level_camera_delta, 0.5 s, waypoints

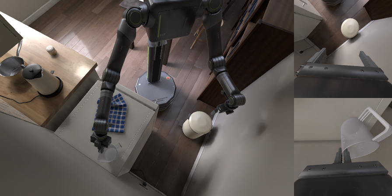R -268 988 79, -14 81 -57, 94 -6 -33, 5. L 521 997 335, 0 100 0, 97 0 25, 110. Camera 1103, 1 92 40, 100 -1 0

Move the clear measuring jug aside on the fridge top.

R500511499499500500501 L499499501500500500500
